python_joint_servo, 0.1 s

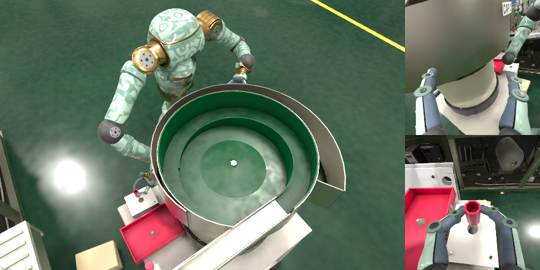R joints 48 63 -97 97 -154 102 66, 247 -433 116, -12 -87 -47, -99 14 1, 14, tips 0 -12 96, 0 12 96. L joints -1 49 -9 143 91 -34 33, 301 56 375, 40 -91 -7, -87 -35 -35, 83, tips 0 50 96, 0 -49 97. Torso joints 350. Camera 768 -566 1119, -43 41 -80, 70 72 -1
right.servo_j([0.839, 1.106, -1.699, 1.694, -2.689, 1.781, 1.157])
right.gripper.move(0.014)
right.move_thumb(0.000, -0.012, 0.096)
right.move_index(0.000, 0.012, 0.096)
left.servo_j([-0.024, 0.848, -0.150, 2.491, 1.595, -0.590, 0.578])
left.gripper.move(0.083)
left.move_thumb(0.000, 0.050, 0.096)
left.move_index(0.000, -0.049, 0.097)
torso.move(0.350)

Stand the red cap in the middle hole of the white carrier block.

right.servo_j([0.876, 1.003, -1.799, 1.573, -2.663, 1.785, 1.198])
right.gripper.move(0.000)
right.move_thumb(0.000, 0.004, 0.088)
right.move_index(0.000, -0.011, 0.083)
left.servo_j([-0.023, 0.850, -0.149, 2.494, 1.594, -0.590, 0.582])
